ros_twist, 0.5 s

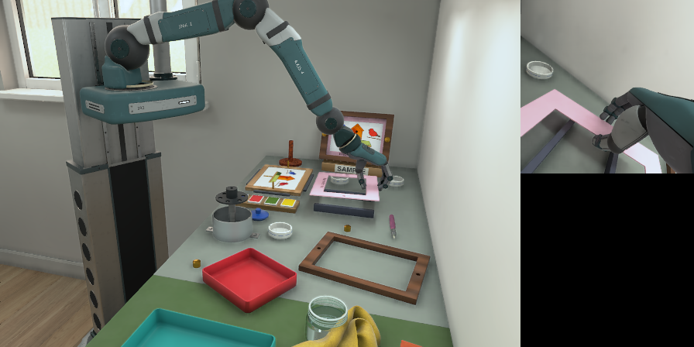R 551 474 74, -1 17 -99, 84 53 9, 29, tips 15 23 125, 24 67 125, 6 68 125. Base. Camera 1138 -538 507, -68 65 -34, 69 72 0

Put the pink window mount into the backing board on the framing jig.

twist: {linear: {x: -0.073, y: 0.061, z: -0.004}, angular: {x: 0.04, y: 0.04, z: 0.07}}
gripper: {position: 0.015}
thumb: {thumb_x: 0.000, thumb_y: 0.000, thumb_z: 0.000}
index: {index_x: 0.000, index_y: 0.000, index_z: 0.000}
middle: {middle_x: 0.000, middle_y: 0.000, middle_z: 0.000}
cmd_vel: {linear: {x: 0.000, y: 0.000}, angular: {z: 0.000}}
